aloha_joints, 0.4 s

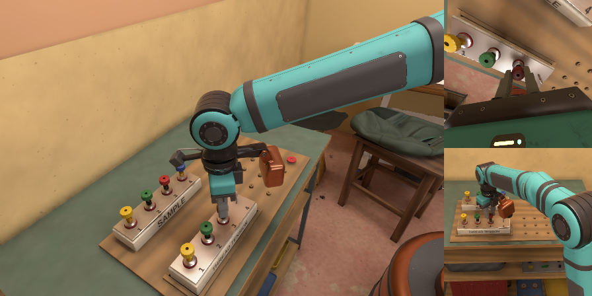R joints -12 16 95 0 69 168, 785 151 821, 0 0 -100, 41 -91 0, 25. Camera 646 530 1279, 27 -76 -59, -95 -30 -4
[-0.206, 0.279, 1.651, 0.000, 1.208, 2.928, 0.23]

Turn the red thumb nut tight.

[-0.206, 0.279, 1.650, 0.000, 1.210, 2.930, 0.32]
